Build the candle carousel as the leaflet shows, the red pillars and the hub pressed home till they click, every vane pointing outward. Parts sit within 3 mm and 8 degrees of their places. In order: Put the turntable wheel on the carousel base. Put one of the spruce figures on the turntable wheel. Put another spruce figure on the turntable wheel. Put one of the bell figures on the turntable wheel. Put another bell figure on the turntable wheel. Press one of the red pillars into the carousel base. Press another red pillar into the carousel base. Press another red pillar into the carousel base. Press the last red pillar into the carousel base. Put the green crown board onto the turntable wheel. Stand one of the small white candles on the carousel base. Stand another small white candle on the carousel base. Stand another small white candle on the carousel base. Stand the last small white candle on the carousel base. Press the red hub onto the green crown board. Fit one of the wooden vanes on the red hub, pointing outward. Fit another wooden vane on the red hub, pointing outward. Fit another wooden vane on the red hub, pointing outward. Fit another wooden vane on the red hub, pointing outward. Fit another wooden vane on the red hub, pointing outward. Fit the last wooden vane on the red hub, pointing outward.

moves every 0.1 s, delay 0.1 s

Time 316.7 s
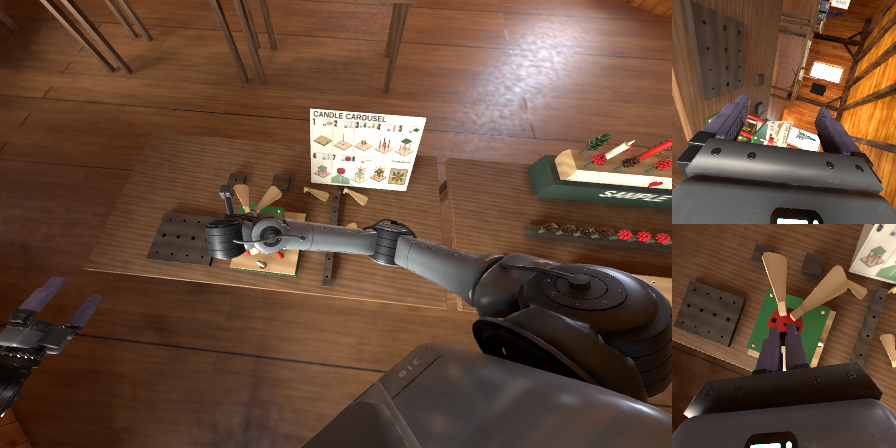C569 R436649311480582553593499537011e534630286 L344640263509531595503405531093e394599146 E465569

R500501500
hold
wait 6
R500503500
R501505500
R501505500
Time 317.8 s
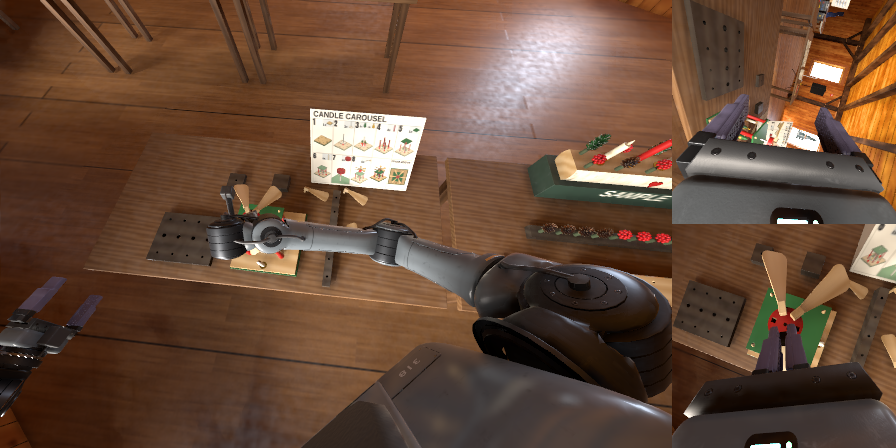C569 R437650311479582553593500537011e534630286 L344640263509531595503405531093e394599146 E465569

R500504500
R500504500
R500503500
R500502500
hold
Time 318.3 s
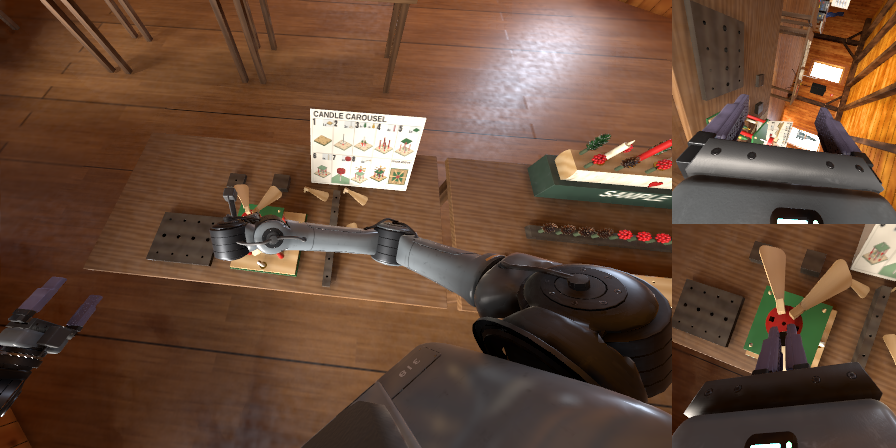C569 R437652311479582553593500537011e535631286 L344640263509531595503405531093e394599146 E465569

hold
R500503500
R500507500
R500507500
R500504500
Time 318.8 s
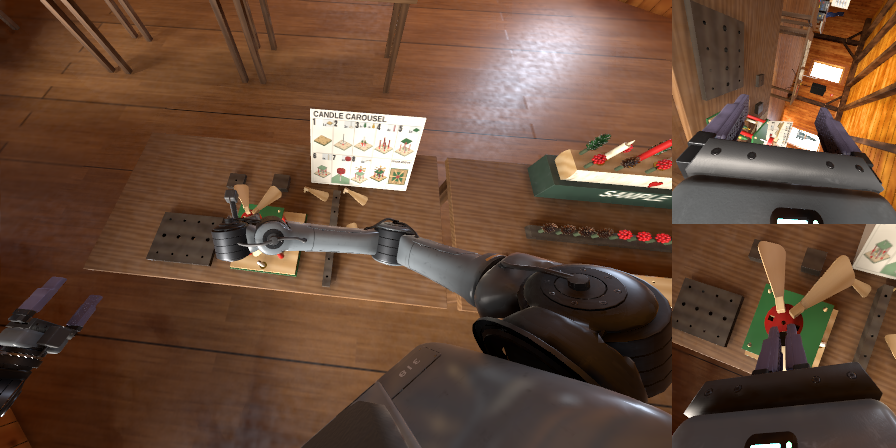C569 R437654311479582553593499537011e535631286 L344640263509531595503405531093e394599146 E465569

R500502500
hold
hold
R500500500500500500510
R500500500500500500508
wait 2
